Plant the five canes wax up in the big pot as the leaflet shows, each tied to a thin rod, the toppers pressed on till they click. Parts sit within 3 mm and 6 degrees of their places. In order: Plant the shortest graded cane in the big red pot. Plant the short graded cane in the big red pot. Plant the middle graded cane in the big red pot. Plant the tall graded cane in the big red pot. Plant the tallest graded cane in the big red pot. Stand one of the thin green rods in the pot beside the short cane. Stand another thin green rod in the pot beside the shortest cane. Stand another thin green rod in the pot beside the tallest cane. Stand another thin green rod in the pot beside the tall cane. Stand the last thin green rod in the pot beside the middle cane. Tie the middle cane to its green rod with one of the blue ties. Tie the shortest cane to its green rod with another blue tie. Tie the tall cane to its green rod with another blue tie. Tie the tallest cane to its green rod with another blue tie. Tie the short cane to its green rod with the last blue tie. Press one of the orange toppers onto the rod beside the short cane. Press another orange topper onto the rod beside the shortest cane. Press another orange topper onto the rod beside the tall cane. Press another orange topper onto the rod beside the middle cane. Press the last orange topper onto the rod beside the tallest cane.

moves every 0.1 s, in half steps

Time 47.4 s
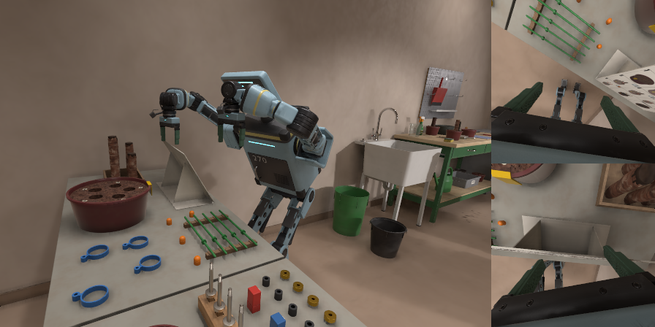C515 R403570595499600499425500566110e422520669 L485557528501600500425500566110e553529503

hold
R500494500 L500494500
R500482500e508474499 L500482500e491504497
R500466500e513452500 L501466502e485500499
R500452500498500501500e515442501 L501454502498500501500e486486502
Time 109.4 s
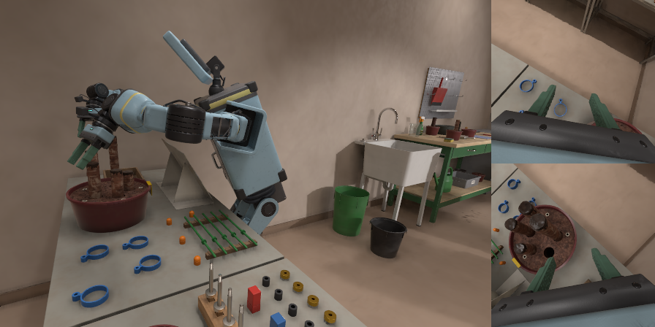C515 R328558543495589455401500510068e379541618 L373562444458577452425501567064e459525426

R463496600504536499500
R470496602506538498500
R480496601506538498500e507504580
R490498604506538498500
R497496608504536499500
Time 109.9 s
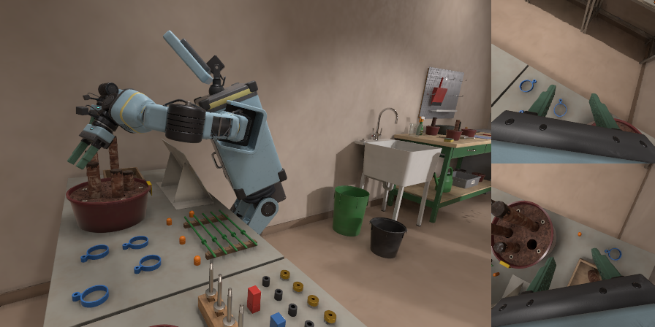C515 R323557571482591463410500544068e380543639 L373562444458577452425501567064e459525426

R502498609503536497504
R506496609505536496500
R509498606505536496497
R510504596503532497500
R506514572503524497500
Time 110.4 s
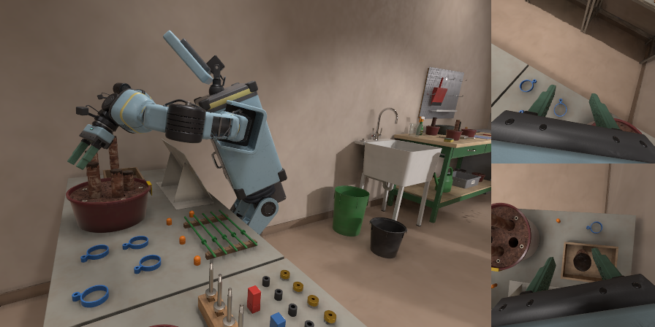C515 R325557599473592473429500570069e386546659 L373562444458577452425501567064e459525426

R502524537502512499500
R500526513502504499500
hold
hold
hold
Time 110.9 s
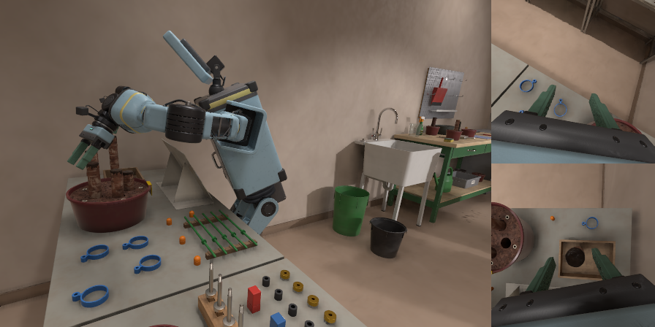C515 R325561602473593475431500572069e388548663 L373562444458577452425501567064e459525426

R497518497
R494538496e507512508
R495556497
R498560501
R501552502
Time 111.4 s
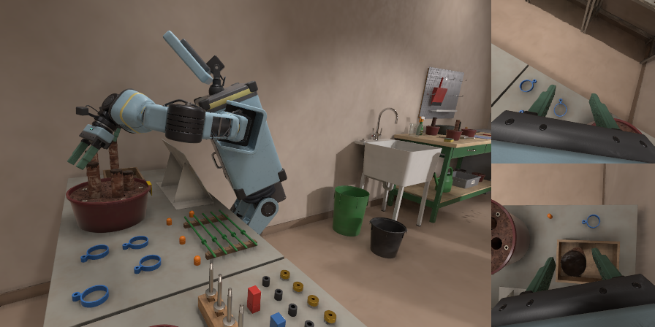C515 R324573601473593475431500572069e390552664 L373563444458577452425501567064e459525426

R500536500
R500518500
hold
R500500500
R500500500500500500460
R500500500500500500460
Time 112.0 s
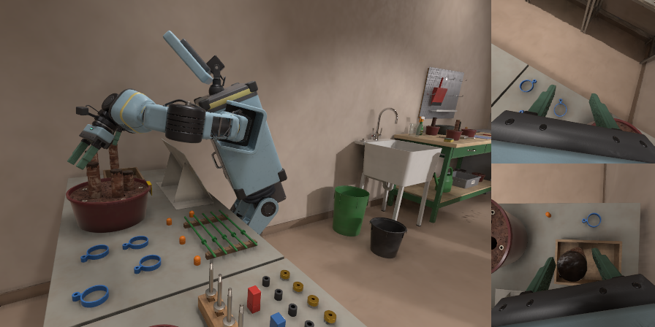C515 R324576601473593475431500572067e391554665 L373562444458577452425501567064e459525426

R500500500500500500460
R500500500500500500460
R500500500500500500490
R500500500500500500490
R500496500500500500490
R500482500
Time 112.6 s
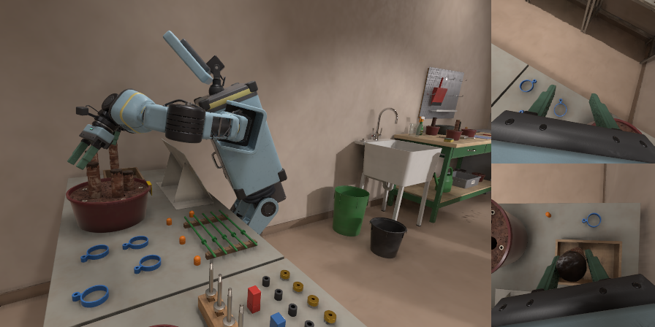C515 R324576601473593475431500572045e391554665 L373563444458577452425501567064e459525426

R500460500
R499428498
R501408497
R500398500
R500400500
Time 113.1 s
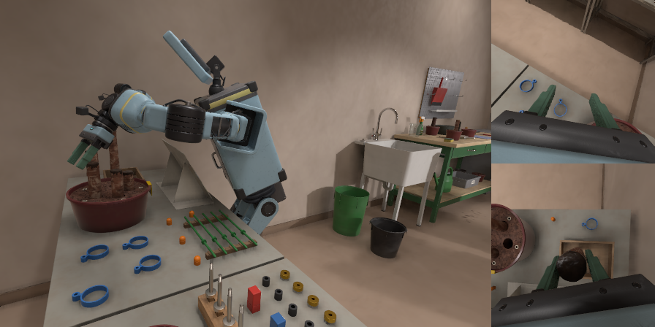C515 R324555601473593475431500572045e387546661 L373562444458577452425501567064e459525426

R500406500
R500420500e493446490
R500440500e497446499
R501460502e501464502
R500480500
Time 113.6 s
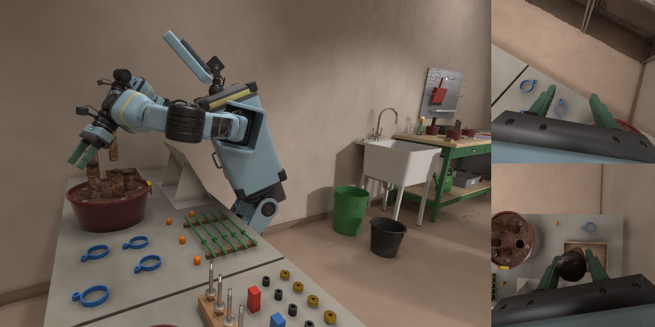C515 R324539601473593475431500572045e385533659 L373563444458577452425501567064e459525426

R500492500
hold
hold
R503496478498498501500
R506494454498494501500
R507494424500488500500
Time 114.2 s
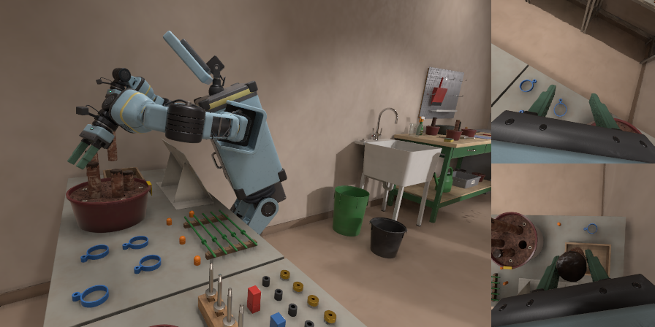C515 R325538597473593473430500571045e384533656 L373562444458577452425501567064e459525426

R511492404502486499500
R516492392500484500500
R520492393500484500500
R527490397501484502500
R534490398501484502500e494484435
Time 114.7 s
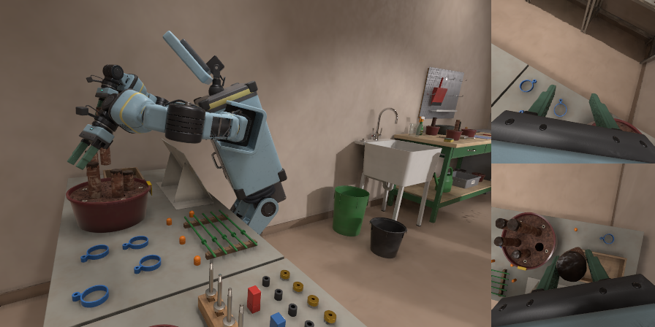C515 R329537569478593471420500560045e379530637 L373563444458577452425501567064e459525426

R543490400498482501500e497484438
R553492403500482500500e499488439
R563490408500484500500e502494442
R570492417500484500500e502494449
R575488421500484500500
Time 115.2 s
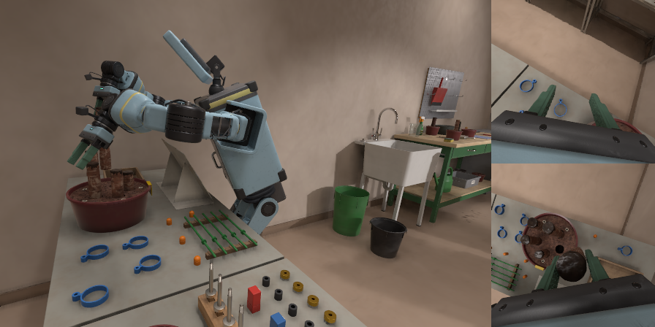C515 R343535544482593467412500547045e379527621 L373562444458577452425501567064e459525426

R577496427500484500500
R570504435498486501500
R555520451500488500500
R533532471
R513532489
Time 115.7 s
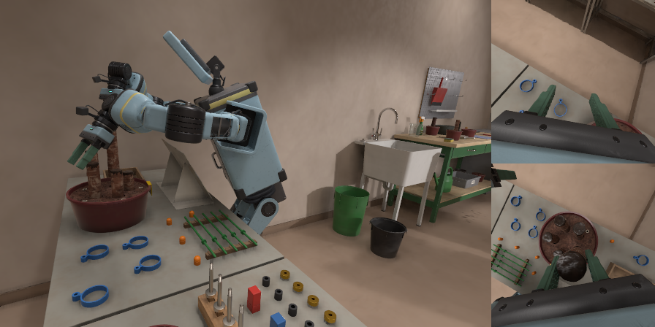C515 R359538528486593466407499537045e380529611 L373563444458577452425501567064e459525426

R502518499
hold
hold
hold
R501506502
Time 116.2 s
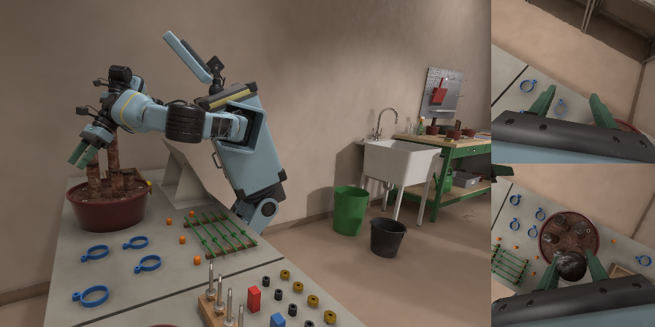C515 R359541528486593466407499537045e380531611 L373563444458577452425501567064e459525426

R501512502
R500514500
R500512500
R502520499
R501528502
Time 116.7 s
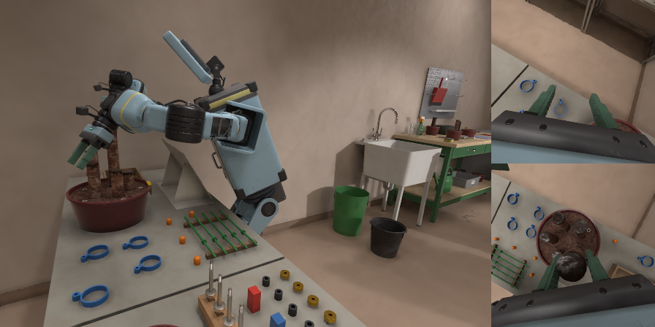C515 R359545528486593466407499537045e379534612 L373563444458577452425501567064e459525426

R501530502
R500526500
R502514499
hold
hold
hold
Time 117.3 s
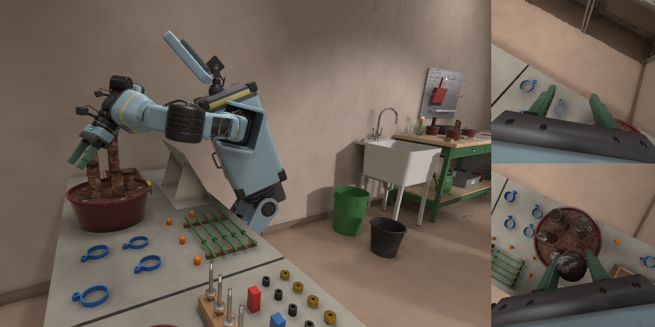C515 R359551528486593466407499537045e379538613 L373563444458577452425501567064e459525426

R500516500
R500536500
R501554502
R501558502e501532516
R500552500e502526514
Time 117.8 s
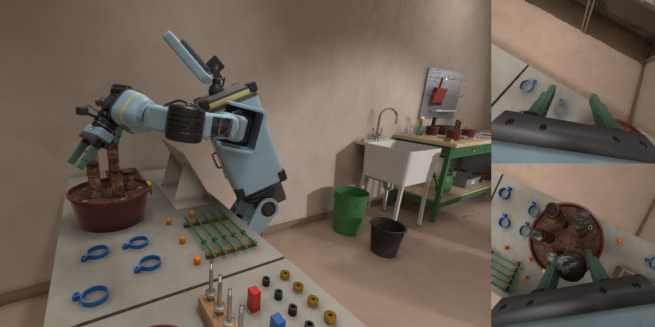C515 R359562528486593466407499537045e379544616 L373563444458577452425501567064e459525426

R500538500
R500526500
R503520501
hold
R500500500
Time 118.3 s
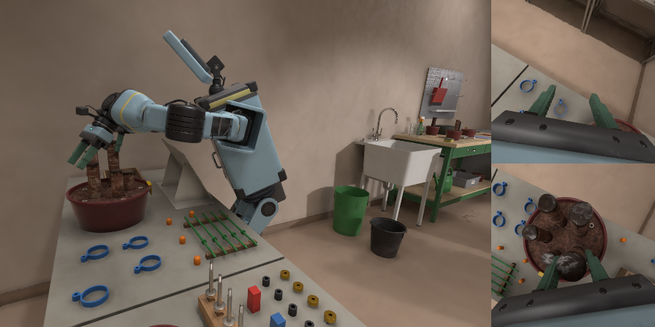C515 R359569528486593466407499537045e380548617 L373563444458577452425501567064e459525426

R500500500
hold
R500502500500500500519
hold
hold
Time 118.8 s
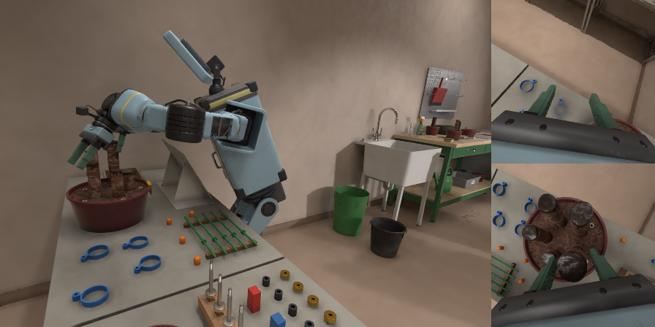C515 R359569528486593466407499537064e380548617 L373563444458577452425501567064e459525426

hold
R500496500 L501500502502500499503
R500478500 L507508510503504497500
R501454502 L514518518506510492491
R497426511498502501500 L526528529509516482500
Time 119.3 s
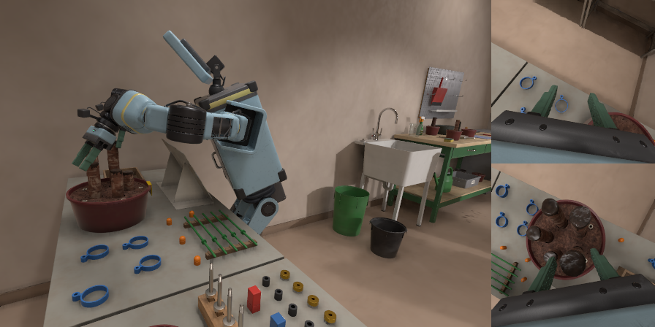C515 R359562529486593466407500537064e379545616 L375565447459580456429502570058e460525426

R492412526496504501500 L534536540512520477497
R480424555492508502500 L536540545513524475500
R470448583490512503500 L536540545510524474497
R465462600489514504500e499498593 L538540545510524472500e498500501
R463466600487514506500 L539540544508524472496
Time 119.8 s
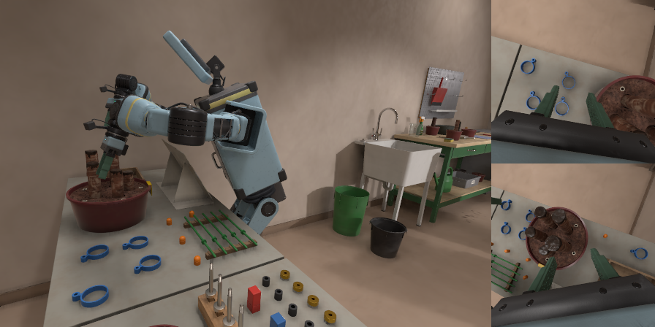C515 R352546548479589460411500546064e379540630 L385576458473592472447510584048e461527426

R464466598487516506500 L539538542506524473500
R466466597489516506500 L538538540503524472497
R465466600489514506500 L536538539502524472500
R463468600490514507500 L538536538502524472497
R463468600490516507500 L538536538500524473500
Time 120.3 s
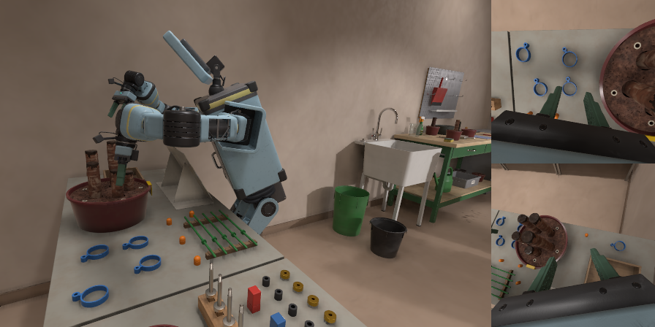C515 R344538572469583454417500557064e383541653 L394585468489597477469518593042e457528427

R464466598490516507500 L538534538498524473497
R467468593492514507500e530494566 L537534536498526473500
R470472583492512507500e529492558 L536534534496526474497
R478478562493508504500 L536534534494526475500
R484486541497506503500 L534534535494526475497
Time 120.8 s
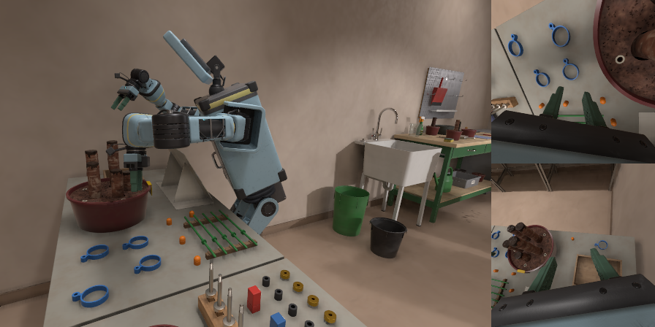C515 R336530596458577452425500566064e391540669 L406595478508596473500527596033e449531431

R492494520 L533532531494526475500e460506526
L535532531492526475500
L530528528491524478500
L527526525492520482497
L519518519494516487500e470504524
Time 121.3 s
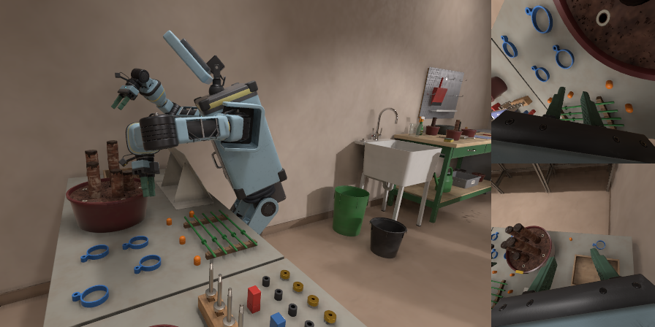C515 R336529597457577452426500567064e391540670 L414602485520591463526531591030e438534439

L513512513495510491500e478494518
L506504506e489494510
L503500501499502498500
hold
L500500500
hold
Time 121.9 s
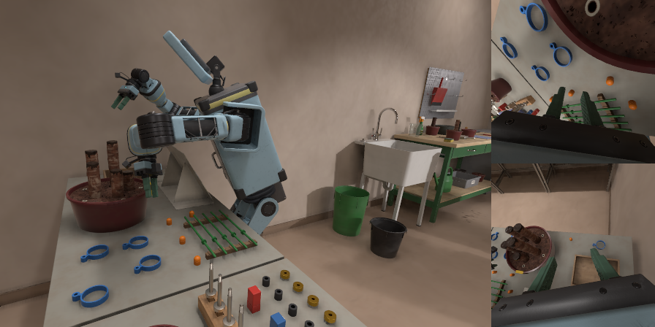C515 R336529597457577452426500567064e391540670 L415603487522589461531532590030e435533441

B495503496
B486510489
B476518482
B468524476
B461529470
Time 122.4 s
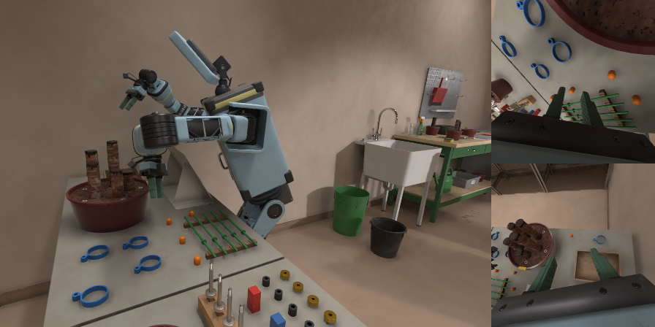C515 R347529600455577454429500570064e407540670 L421603486520589460535532588030e439533439

B456533466
L500500500 B454535464
B453536464
B455535465
B458532467
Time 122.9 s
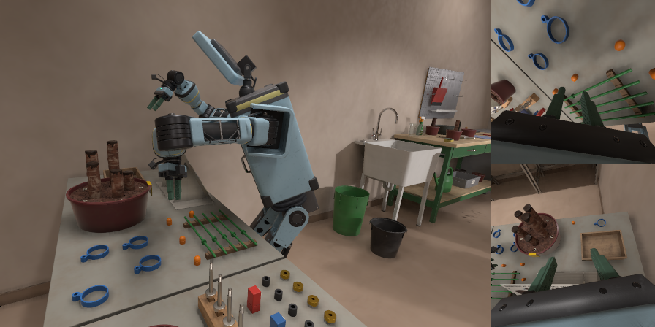C515 R381529605449577461439500579064e448540667 L439603482514589457546532583030e451533434

B465527472
B472521478
B480514485
B490507492
hold
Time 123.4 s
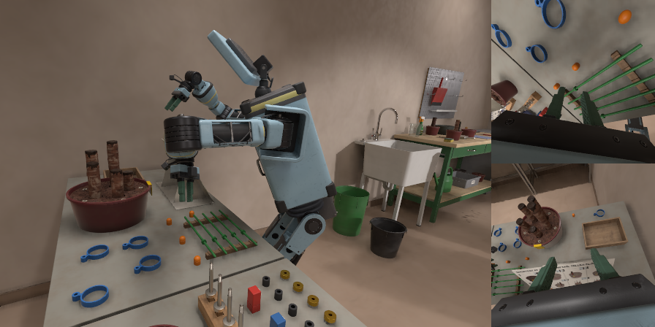C515 R400529606446577465445500583064e471540663 L449603479511589457552532579030e456533430

hold
hold
hold
hold
hold
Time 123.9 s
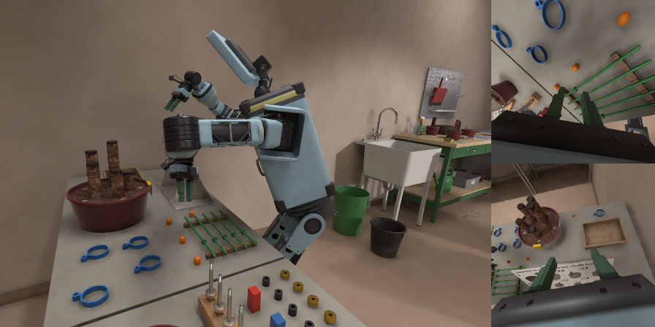C515 R399529606447577465445500583064e471540663 L448603479511589456552532579030e456533430

hold
hold
hold
L502500499
L511506501501504496500
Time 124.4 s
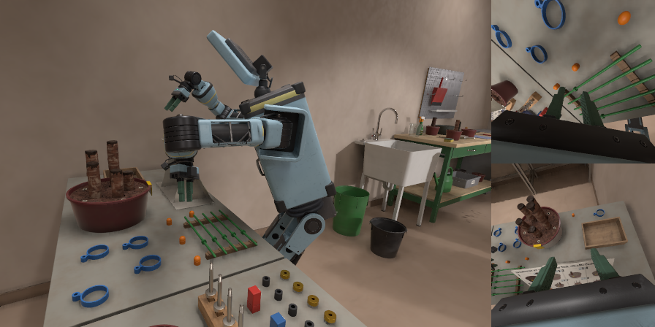C515 R399529606447577465445500583064e471540663 L448603479511589456552532579030e456533430

L521512501501510489500
L534520502502516480500
L544526500503520476500
L551528500500522473500
L553530502497522472500
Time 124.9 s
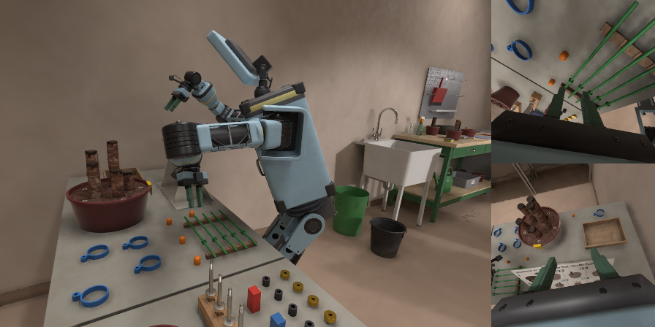C515 R399529606447577465445500583064e471540663 L459610480522586454570519569030e456538431

L553530502495522472500
L554530499495522472500e487524525
L554530499493520473500e480510536
L554530499491520473500e478512543
L550530499490518476500e482524542
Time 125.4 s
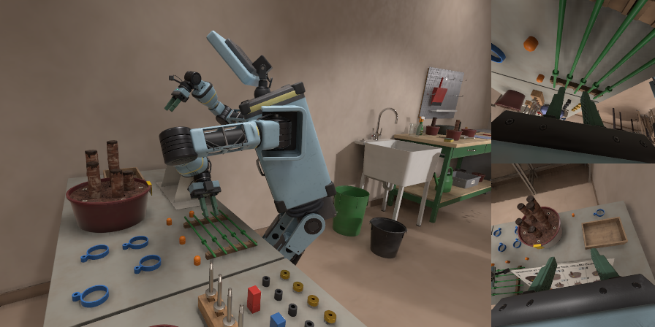C515 R399529606447577465445500583064e471540663 L474618479532576443585504553030e451543439

L544536498489516480500
L527536500492508488500
L508532499496504495500
L502518499
L500506500
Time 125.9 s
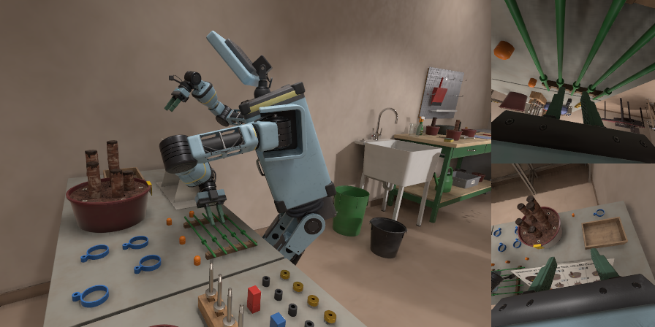C515 R399529606447577465445500583064e471540663 L478625479534570437588500547030e450551445

hold
hold
L506512500502498499500
L511526501
L513538500500498500500
L509542501
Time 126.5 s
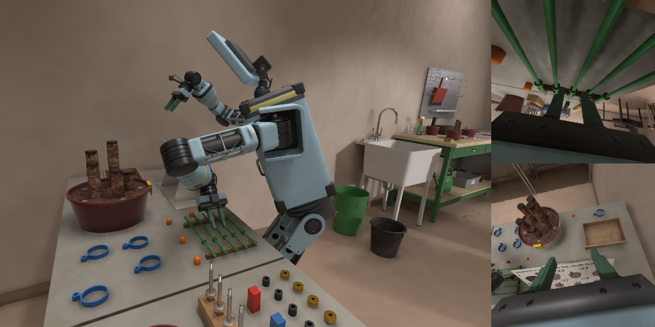C515 R399529606447577465445500583064e471540663 L480630479535571438587499548030e450554446

L504536501
L500526500
L498514501
hold
L500500500
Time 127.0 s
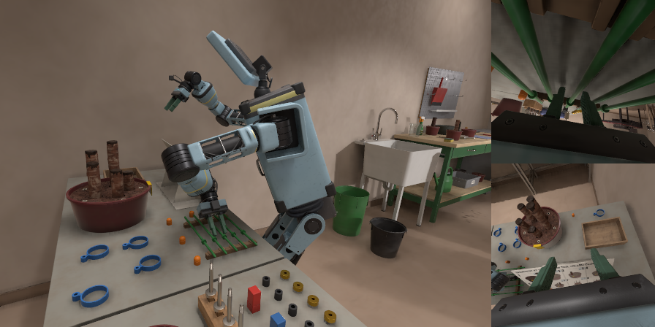C515 R399529606447577465445500583064e471540663 L481636479535570438587499549030e451558447

L500500500500500500470
hold
hold
hold
L500498500
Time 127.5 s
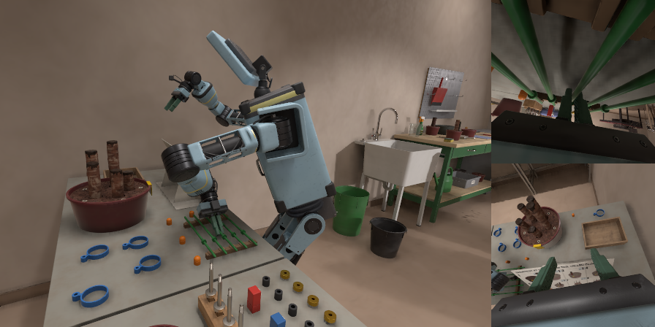C515 R399529606447577465445500583064e471540663 L481636479535570438587499549006e451558447

L500484500
L500466500
L500452500
L500444500
L500452500
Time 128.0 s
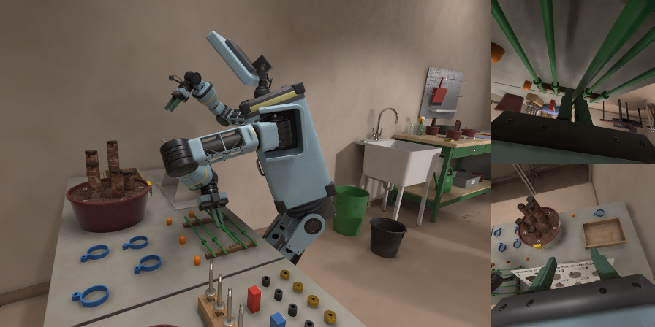C515 R399529606447577465445500583064e471540663 L481628479535571438587499549006e450552445

L500468500
L501484497
hold
L500500500
hold
L498500501
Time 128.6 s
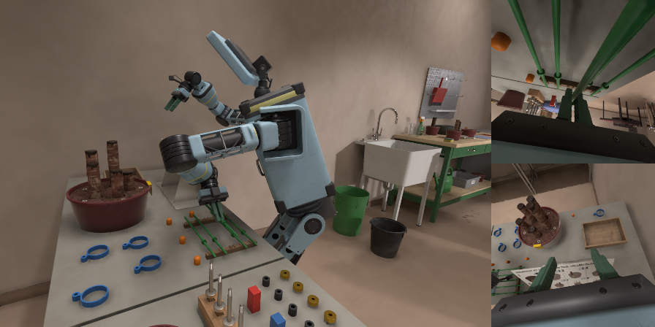C515 R399529606447577465445500583064e471540663 L481622479535570438587499549006e450550444

L486492502506496504500
L472484505513494508500e507470477
L454472508521492512500
L440464511526488515500
L432460511527486519500
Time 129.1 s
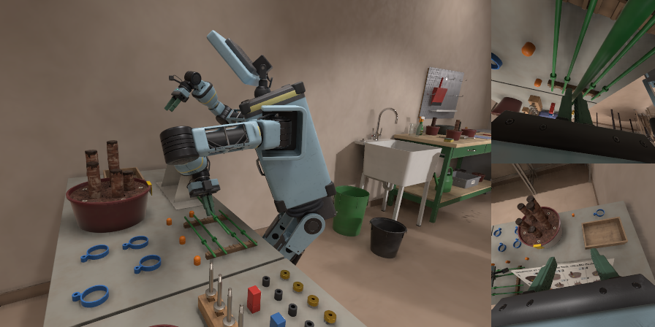C515 R399529606447577465445500583064e471540663 L470615481532583454583499555006e453542436

L430458510528488520500
L432458510528488522500
L430458510528488522500
L430458512526488523500e528470464
L428456513526486523500e527472468
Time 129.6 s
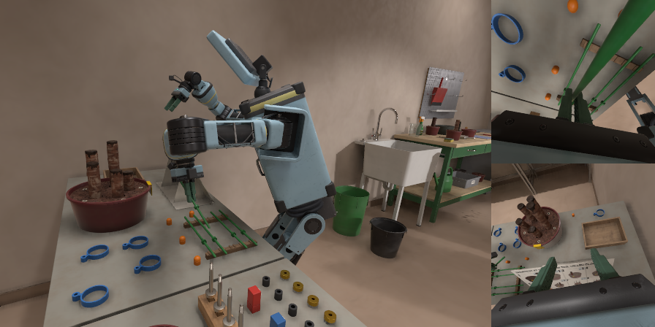C515 R399529606447577465445500583064e471540663 L451604484518596480577500564006e461533424

L428456511524486524500e526478471
L428456511524488524500
L428456511524488524500
L427454509525488526500
L427454509523486526500
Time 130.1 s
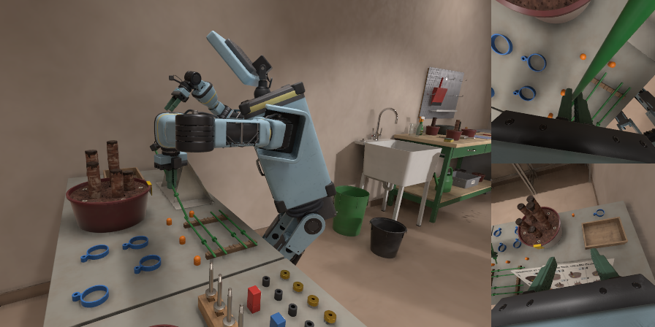C515 R399529606447577465445500583064e471540663 L432592487497600504568499573006e467530417

L427452509521486527500
L427452509521488527500e513490489
L425452509522488529500e513490489
L427452509522486529500
L427452507520486529500
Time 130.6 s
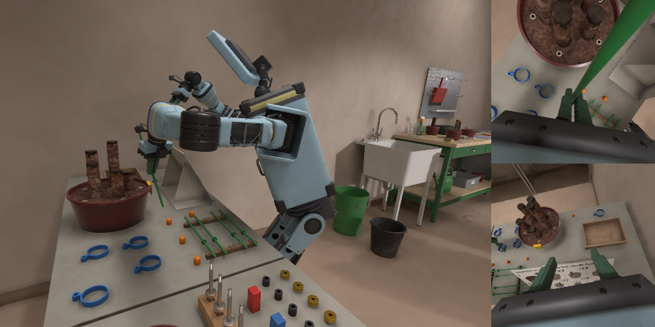C515 R399529606447577465445500583064e471540663 L412579490471593521559500581006e471528414

L427450507520488529500
L427450507518488530500
L428450506518488530500
L428452506518488530500
L435468506515488527500e495502504
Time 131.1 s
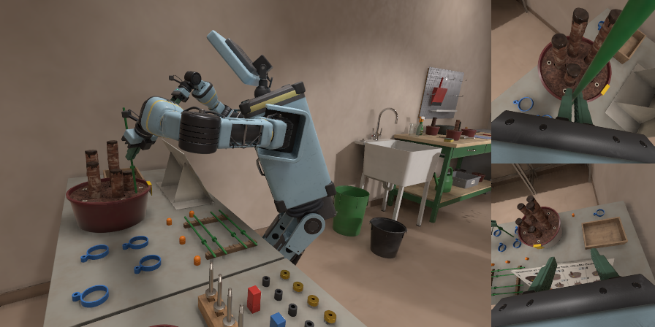C515 R399529606447577465445500583064e471540663 L392566492445577531549500587006e471528414

L447488505512490524500
L467510502507494515500
L487524500
L498520501
hold
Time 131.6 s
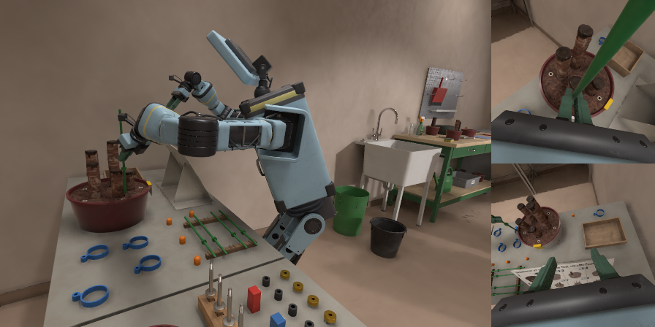C515 R399529606447577465445500583064e471540663 L386569493437571532546500589006e469531415

hold
L502502499500500500500
hold
hold
L492504502
L487508504
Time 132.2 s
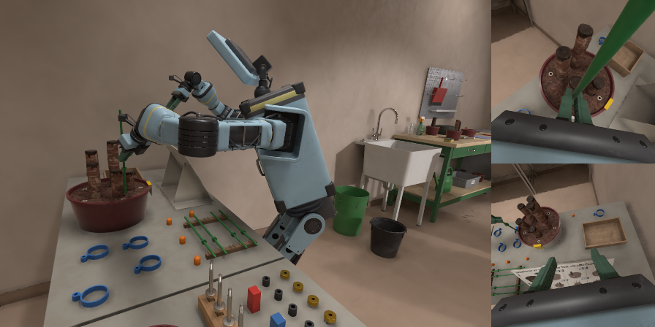C515 R399529606447577465445500583064e471540663 L386570493437571532546500589006e469531415

L485510507
L487510506
L492520502
L498530501
L500534500
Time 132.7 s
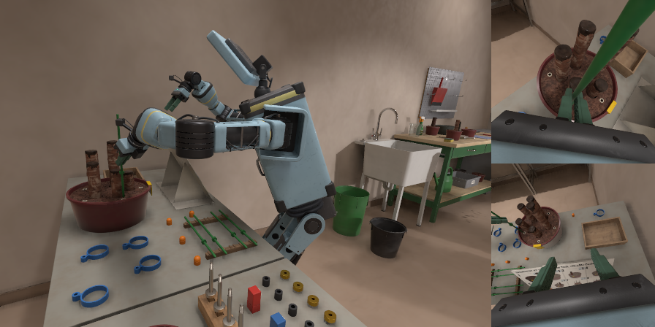C515 R399529606447577465445500583064e471540663 L383575494438571532546500589006e467533417

L500530500
L500518500
hold
hold
L500516500
